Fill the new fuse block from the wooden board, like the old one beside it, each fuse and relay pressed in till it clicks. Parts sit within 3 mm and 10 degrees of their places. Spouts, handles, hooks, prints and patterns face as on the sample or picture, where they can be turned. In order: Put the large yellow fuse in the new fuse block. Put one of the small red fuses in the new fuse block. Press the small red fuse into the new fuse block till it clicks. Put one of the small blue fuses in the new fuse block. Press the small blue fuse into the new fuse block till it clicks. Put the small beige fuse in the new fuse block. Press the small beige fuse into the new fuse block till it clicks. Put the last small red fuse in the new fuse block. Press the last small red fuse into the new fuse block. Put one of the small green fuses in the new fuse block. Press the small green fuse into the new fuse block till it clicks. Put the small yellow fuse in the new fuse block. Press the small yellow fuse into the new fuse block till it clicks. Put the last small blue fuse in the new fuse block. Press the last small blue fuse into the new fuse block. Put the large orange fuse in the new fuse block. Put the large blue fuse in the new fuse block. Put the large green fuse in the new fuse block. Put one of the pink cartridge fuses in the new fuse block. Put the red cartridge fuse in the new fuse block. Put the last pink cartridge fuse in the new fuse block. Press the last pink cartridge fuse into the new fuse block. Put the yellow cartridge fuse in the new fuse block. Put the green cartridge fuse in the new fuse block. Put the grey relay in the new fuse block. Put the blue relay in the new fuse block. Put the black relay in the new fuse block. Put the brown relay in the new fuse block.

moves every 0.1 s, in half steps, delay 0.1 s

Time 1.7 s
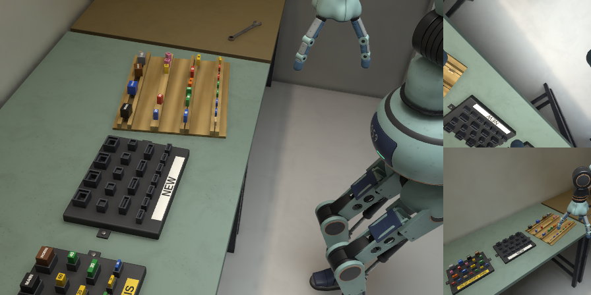C539 R564634496499600500519500402142t500418647i571541647m429541647e636552542

hold
B502502498
B509506491
B518512483
B527519474
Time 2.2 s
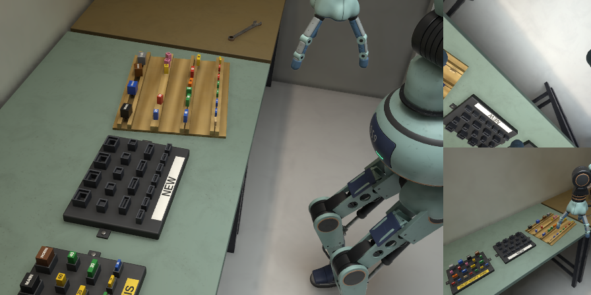C539 R560634496499600500516500401142t500418647i571541647m429541647e633552539

B534524467
B540528462
B545530457
B546531455
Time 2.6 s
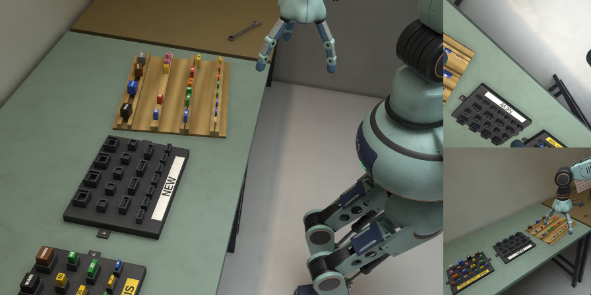C539 R544634491499600500507500400142t500418647i571541647m429541647e623552529

B547532454
B546531456
B544530458
B539527462
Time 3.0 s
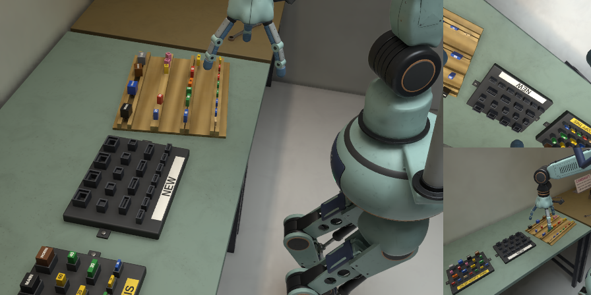C539 R516634487499600500491500400142t500418647i571541647m429541647e598552511

B533523468
B526518474
B518512482
B509506492
